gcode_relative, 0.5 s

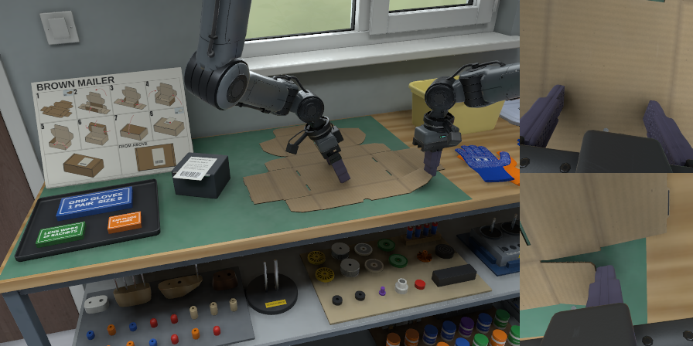R 230 -205 829, 0 0 -100, 9 -100 0, 0. L 319 16 819, 0 -41 -91, -100 -1 0, 94. Base. Camera -637 348 1376, 87 -10 -49, -15 -99 -6

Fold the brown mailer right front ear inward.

T1 G91 G1 X-4.1 Y47.5 Z34.6 A1.3 B-0.2 C-0.2 S0.0
